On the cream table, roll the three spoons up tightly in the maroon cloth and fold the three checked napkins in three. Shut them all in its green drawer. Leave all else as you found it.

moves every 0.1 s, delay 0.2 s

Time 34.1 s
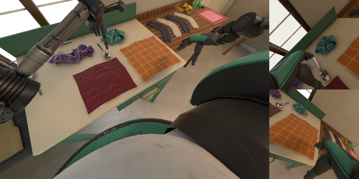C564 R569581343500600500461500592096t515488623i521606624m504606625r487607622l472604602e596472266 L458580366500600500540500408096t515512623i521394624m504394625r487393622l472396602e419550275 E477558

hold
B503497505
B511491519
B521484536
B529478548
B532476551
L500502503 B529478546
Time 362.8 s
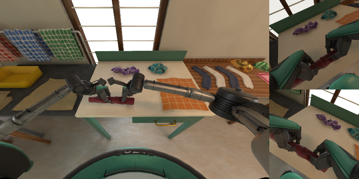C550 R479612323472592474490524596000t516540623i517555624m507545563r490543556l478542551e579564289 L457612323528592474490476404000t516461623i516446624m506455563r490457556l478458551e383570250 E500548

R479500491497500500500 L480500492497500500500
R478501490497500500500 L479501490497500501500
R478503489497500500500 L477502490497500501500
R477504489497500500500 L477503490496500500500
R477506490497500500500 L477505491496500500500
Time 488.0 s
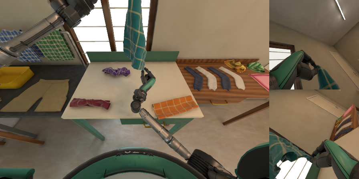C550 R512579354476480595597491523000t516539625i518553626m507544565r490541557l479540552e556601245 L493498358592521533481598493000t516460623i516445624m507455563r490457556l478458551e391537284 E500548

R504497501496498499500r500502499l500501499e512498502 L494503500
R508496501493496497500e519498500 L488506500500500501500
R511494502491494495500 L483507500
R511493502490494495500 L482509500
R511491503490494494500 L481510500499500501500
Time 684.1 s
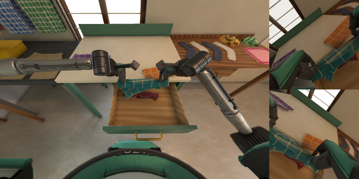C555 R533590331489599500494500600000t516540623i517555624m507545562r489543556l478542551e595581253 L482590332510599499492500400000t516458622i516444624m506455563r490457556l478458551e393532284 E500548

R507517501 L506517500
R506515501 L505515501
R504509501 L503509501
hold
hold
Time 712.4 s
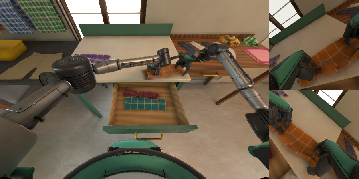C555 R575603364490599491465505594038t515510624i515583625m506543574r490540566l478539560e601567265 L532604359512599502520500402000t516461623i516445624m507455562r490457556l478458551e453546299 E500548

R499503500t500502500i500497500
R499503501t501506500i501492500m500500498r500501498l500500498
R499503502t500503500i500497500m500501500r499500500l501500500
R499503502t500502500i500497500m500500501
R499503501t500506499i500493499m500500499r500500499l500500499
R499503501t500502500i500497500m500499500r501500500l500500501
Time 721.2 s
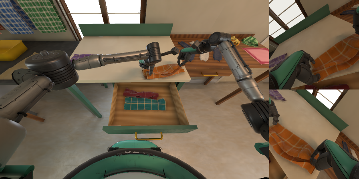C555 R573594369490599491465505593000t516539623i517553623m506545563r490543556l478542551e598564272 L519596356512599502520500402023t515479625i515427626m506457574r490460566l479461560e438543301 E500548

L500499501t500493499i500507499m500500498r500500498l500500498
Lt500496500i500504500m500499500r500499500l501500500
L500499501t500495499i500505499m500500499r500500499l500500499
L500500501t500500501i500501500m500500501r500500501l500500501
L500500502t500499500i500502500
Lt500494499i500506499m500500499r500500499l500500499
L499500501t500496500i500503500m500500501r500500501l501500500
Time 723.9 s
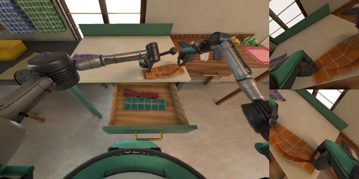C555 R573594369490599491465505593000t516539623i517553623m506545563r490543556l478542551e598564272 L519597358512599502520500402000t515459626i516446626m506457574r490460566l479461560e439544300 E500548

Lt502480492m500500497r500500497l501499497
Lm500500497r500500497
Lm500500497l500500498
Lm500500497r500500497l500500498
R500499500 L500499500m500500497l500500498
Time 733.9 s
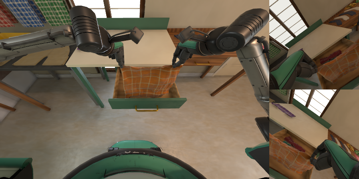C555 R542563331489599508496491600000t516539623i517553623m506545563r490543556l478542551e605566261 L482563331511599508494509401000t513459625i516447626m506455563r490457556l478458551e392529284 E500548

hold
hold
hold
hold
hold
hold
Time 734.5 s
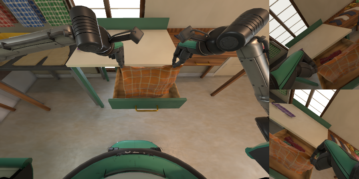C555 R542563331489599508496491600000t516539623i517553623m506545563r490543556l478542551e605566261 L482563331511599508494509401000t513459625i516447626m506455563r490457556l478458551e392529284 E500548

R499498504501500500500 L500498504
R499496509 L499496509
R498495513501500500500 L499494513501500500500
R498495514501500500500 L499494514
R498494515 L499495515502500500500
R499494516502500500500 L499495517
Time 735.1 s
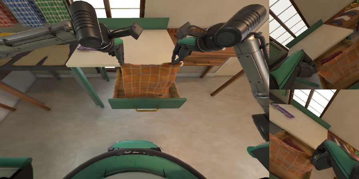C555 R542562334489599509496490599000t516539623i517553623m506545563r490543556l478542551e604566263 L482562335511599509494509401000t513459625i516447626m506455563r490457556l478458551e393529284 E500548

R499495517 L499495518
R499497519502500500500 L499496519501500500500
R499498520 L499498520502500500500
R499499521 L499499522e505498504
R499499522501500500500 L500499522e504497504
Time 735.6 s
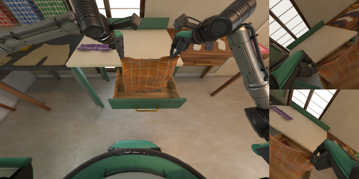C555 R541560343489599511496488599000t516539623i517553623m506545563r490543556l478542551e600565269 L482560343511599510494511401000t513459625i516447626m506455563r490457556l478458551e395529286 E500548

R500499522502500500500 L500499523501500500500
R500500522 L500500523
R500500523 L500500523501500500500
R500499523501500500500 L500499522
R500500522 L501499522
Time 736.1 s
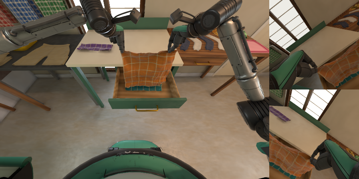C555 R541559355489599513496487599000t516539623i517553623m506545563r490543556l478542551e596564274 L482559356511599512494513401000t513459625i516447626m506455563r490457556l478458551e398528288 E500548

R501501522 L500500522
R500502522 L500502522501500499500
R500503521 L500504521
R499505518 L500505518
R500506513 L500507513
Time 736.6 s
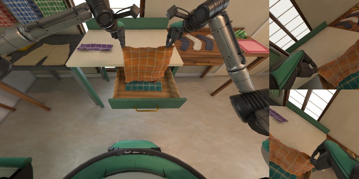C555 R541560366489598513496486599000t516539623i517553623m506545563r490543556l478542551e591562279 L482560366511599512494513401000t513459625i516447626m506455563r490457556l478458551e402529291 E500548

R500508508 L500508508e504500502
R501510504 L500510504
R500511501 L500510502
R500508500 L500508500
L500503500
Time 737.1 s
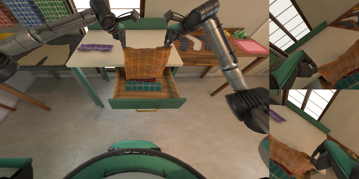C555 R541564372489598514496486599000t516539623i517553623m506545563r490543556l478542551e589563281 L482565373511599513494514401000t513459625i516447626m506455563r490457556l478458551e405530293 E500548

hold
hold
hold
hold
R500504499500500499500 L500503499
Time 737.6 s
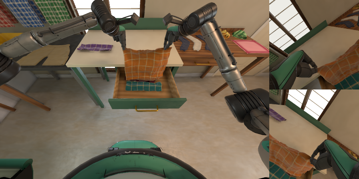C555 R541566372489598514496486599000t516539623i517553623m506545563r490543556l478542551e589563280 L482566373511598513494514401000t513459625i516447626m506455563r490457556l478458551e405531293 E500548

R501508498 L499507498
R501510497 L499509497
R500509495 L499508495
R500507491 L500507491
R500507488 L500506488
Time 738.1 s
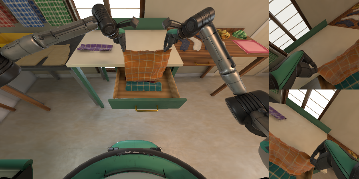C555 R542569372490599514496486599000t516539623i517553623m506545563r490543556l478542551e590565279 L482569372511599513494514401000t513459625i516447626m506455563r490457556l478458551e404532292 E500548

R500506485 L500506486
R500507484 L500507484
R500507484 L500508483500500501500
R501508484499500500500 L500508484
R500508484 L500508484e494501496
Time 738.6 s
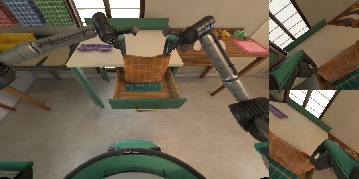C555 R541573365490598514496486599000t516539623i517553623m506545563r490543556l478542551e593567274 L482573366511598513494514401000t513459625i516447626m506455563r490457556l478458551e401534291 E500548

R500508483 L500509483e493500495
R500510483 L500509483
R500510483 L500510483
R500511483 L500512483
R500511483e511502486 L499512483
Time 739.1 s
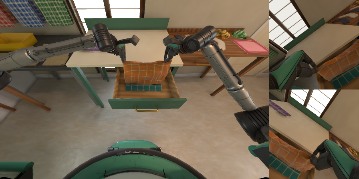C555 R541577357490599513496486599000t516539623i517553623m506545563r490543556l478542551e597570268 L482577357511599513494514401000t513459625i516447626m506455563r490457556l478458551e398535288 E500548

R500512484 L500512483
R500513484 L500513483
R500513484 L500512484
R500513484 L500513485
R501512485 L500513485
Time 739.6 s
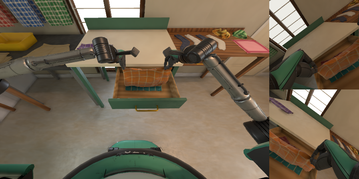C555 R541583348490599513496486599000t516539623i517553623m506545563r490543556l478542551e601571260 L481583349511599513494514401000t513459625i516447626m506455563r490457556l478458551e395538285 E500548

R500512486 L500513486
R500512486 L500512486e498502497
R500513487 L500512486
R500512487 L500511487
R500512488 L500512488
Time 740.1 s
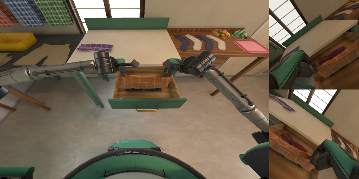C555 R541590341490599513496486599000t516539623i517553623m506545563r490543556l478542551e604572253 L481590341511599513494514401000t513459625i516447626m506455563r490457556l478458551e393541283 E500548

R500510489 L500511489
R500510490 L500510490
R500510490 L500509490
R500509491 L499509491
R500508492 L499509492
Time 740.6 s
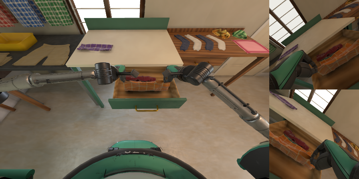C555 R541596335490599513496487599000t516539623i517553623m506545563r490543556l478542551e607572247 L481595336511599513494514401000t513459625i516447626m506455563r490457556l478458551e392543281 E500548

R500507493 L500507493
R500504496
hold
L500500500
hold
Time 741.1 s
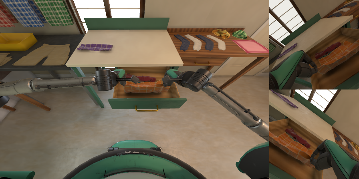C555 R541599332490599513496487599000t516539623i517553623m506545563r490543556l478542551e608572243 L481599333511599513494514401000t513459625i516447626m506455563r490457556l478458551e392545280 E500548

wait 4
R500499504 L500500505
R500499509501500500500 L500500510
R500499514 L500499514500500499500
R500500516 L500499515
R499499517 L500499517e504496505
R500499518 L501499518
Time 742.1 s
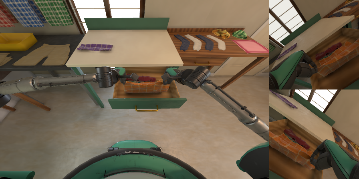C555 R541599336490599514496486599000t516539623i517553623m506545563r490543556l478542551e607573245 L481599337511599513494514401000t513459625i516447626m506455563r490457556l478458551e392545281 E500548

R500499519 L501499520
R500500521 L500500521
R499501521 L499501522
R500502522 L500502522
R500504522 L500504522
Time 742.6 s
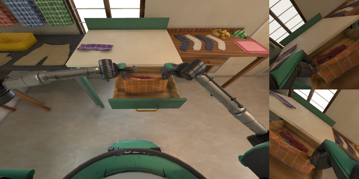C555 R541599346490599513496486599000t516539623i517553623m506545563r490543556l478542551e602575252 L481599347511599513494514401000t513459625i516447626m506455563r490457556l478458551e395544283 E500548

R500505523 L500506522
R500506522 L500507522e509500507
R500507521 L500506522e509499507
R500508520 L500507521e510501507
R500508520 L500508519e510503506
